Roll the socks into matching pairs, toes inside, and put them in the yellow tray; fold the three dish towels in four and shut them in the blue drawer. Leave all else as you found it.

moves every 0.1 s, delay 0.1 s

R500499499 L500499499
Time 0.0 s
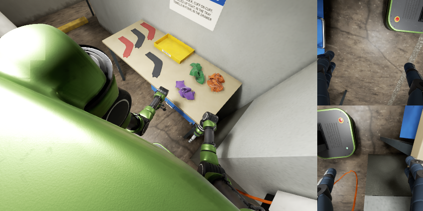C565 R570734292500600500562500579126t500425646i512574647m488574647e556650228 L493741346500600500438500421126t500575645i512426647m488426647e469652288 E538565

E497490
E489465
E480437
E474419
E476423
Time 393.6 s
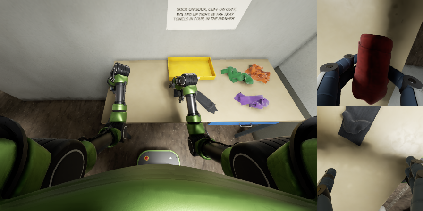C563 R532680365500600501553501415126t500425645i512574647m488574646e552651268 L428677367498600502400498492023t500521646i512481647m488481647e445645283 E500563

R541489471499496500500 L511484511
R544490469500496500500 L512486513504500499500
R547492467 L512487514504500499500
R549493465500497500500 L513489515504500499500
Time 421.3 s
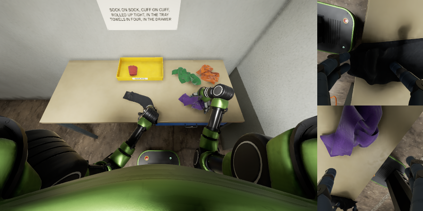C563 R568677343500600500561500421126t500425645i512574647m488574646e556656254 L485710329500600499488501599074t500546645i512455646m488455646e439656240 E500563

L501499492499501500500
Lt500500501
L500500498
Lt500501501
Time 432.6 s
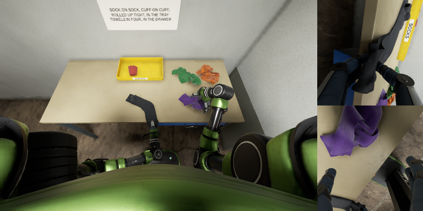C563 R568677344500600500561500421126t500425645i512574647m488574646e556656254 L488712320489556582493417555002t500512647i512493648m488492648e423654240 E500563

L500499499499499499500t500474486i500517490m500518491
Lt500473485i500520489m500520490
hold
L500500499500500500500
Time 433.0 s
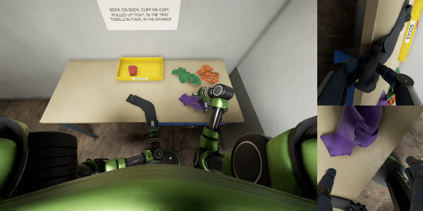C563 R568677344500600500561500421126t500425645i512574647m488574646e556656254 L488712320488557581492418556000t500509646i512493647m488494647e424654240 E500563

hold
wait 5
L499497500497500500500
L499495500494499499500
L499492501490499499500
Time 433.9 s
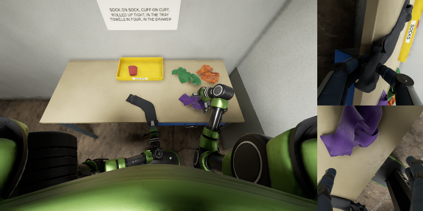C563 R568677344500600500561500421126t500425645i512574647m488574646e556656254 L488711320488558581492419557000t500509646i512493647m488494647e423654240 E500563

L500489502486499498500
L499488503483498497500
L500487503481498497500
L500487504480498496500t500475486
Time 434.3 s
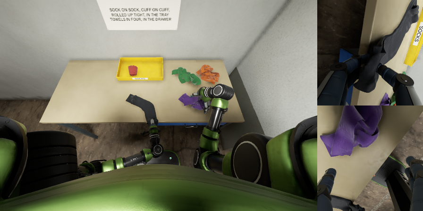C563 R568677344500600500561500421126t500425645i512574647m488574646e556656254 L487709320488570571489428569000t500509646i512493647m488494647e421653238 E500563

L500487505480499496500
L499488506480499496500
L499489507480498496500
L498490508480498496500
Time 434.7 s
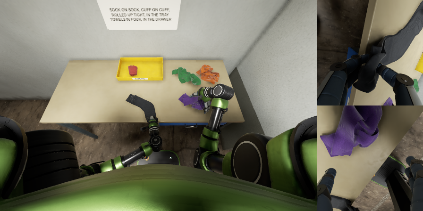C563 R568677344500600500561500421126t500425645i512574647m488574646e556656254 L487706322490584554485445582000t500509646i512493647m488494647e422653234 E500563

L498491508480498496500
L498492508480498496500
L498494508480499496500
L498495509479499496500
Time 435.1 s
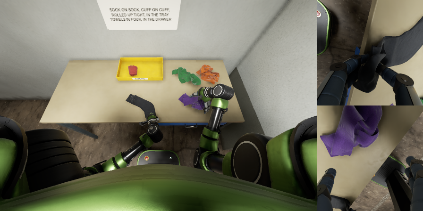C563 R568677344500600500561500421126t500425645i512574647m488574646e556656254 L487704324493594534481465592000t500509645i512493647m488493647e427654233 E500563

L498495509479499496500
L498495509480499495500
L498496509480499495500
L498497509480499495500
